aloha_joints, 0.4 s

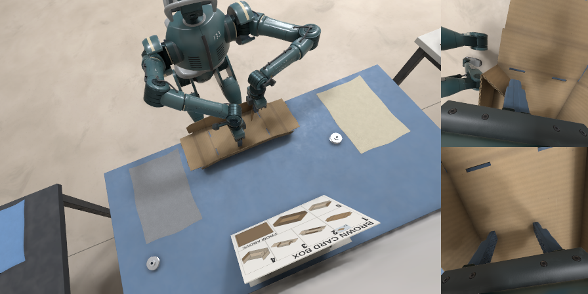R joints 111 10 -124 87 -64 63 158, 472 -25 795, 0 0 -100, -100 5 0, 69. L joints 95 38 -94 114 94 -88 -16, 397 115 834, 0 0 -100, 100 -4 0, 0. Torso joints 252. Base. Camera 945 -194 1776, -43 7 -90, 40 91 -11
[1.666, 0.656, -1.633, 1.987, 1.640, -1.533, -0.287, 0.00, 1.946, 0.167, -2.165, 1.520, -1.125, 1.099, 2.751, 0.63, 0.252, 0.000, 0.000, 0.000]

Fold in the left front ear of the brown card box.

[1.662, 0.586, -1.622, 2.042, 1.641, -1.529, -0.162, 0.00, 1.929, 0.160, -2.183, 1.527, -1.149, 1.068, 2.763, 0.63, 0.251, 0.000, 0.000, 0.000]
